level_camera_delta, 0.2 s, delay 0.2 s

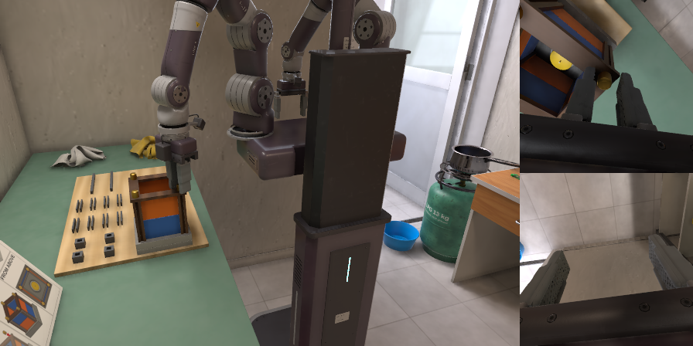R 115 349 1320, 0 100 0, -94 0 -34, 94. L -190 383 779, 0 100 0, 76 0 -65, 28. Base. Camera 563, 0 41 91, 100 -1 0

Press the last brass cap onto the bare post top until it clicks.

R500500500 L491464549500500500511 B500500500
